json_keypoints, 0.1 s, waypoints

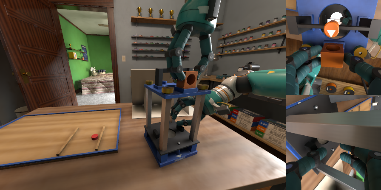R 528 13 98, -23 78 -58, -17 56 81, 22, tips 0 -20 145, 12 19 146, -12 19 146. L 458 6 264, -7 3 -100, 60 -79 -7, 34, tips 0 25 144, 12 -27 147, -12 -27 147. Base. Head 19 17. Camera 195 31 283, 90 32 -30, 33 -94 0
{"right": {"points": [555.3, -80.5, 167.5, 531.1, 1.4, 80.7, 524.1, 24.6, 114.6], "thumb": [0.0, -19.9, 145.3], "index": [11.5, 18.9, 146.5], "middle": [-11.5, 18.9, 146.5]}, "left": {"points": [466.0, 2.3, 383.7, 474.3, -15.6, 262.3, 441.5, 27.5, 265.8], "thumb": [0.0, 24.5, 144.4], "index": [11.5, -27.0, 146.7], "middle": [-11.5, -26.8, 146.9]}, "base": [0.0, 0.0, 0.000], "head": [0.339, 0.301]}

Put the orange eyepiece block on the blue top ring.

{"right": {"points": [555.0, -80.2, 167.7, 531.6, 0.2, 78.9, 523.9, 25.4, 114.9], "thumb": [0.0, -22.4, 146.1], "index": [11.5, 18.8, 146.2], "middle": [-11.5, 18.8, 146.2]}, "left": {"points": [466.7, 2.3, 383.7, 476.8, -18.0, 262.0, 440.2, 30.0, 266.0], "thumb": [0.0, 28.1, 144.4], "index": [11.5, -29.2, 146.7], "middle": [-11.5, -29.1, 147.0]}, "base": [0.1, -0.4, -0.001], "head": [0.330, 0.302]}
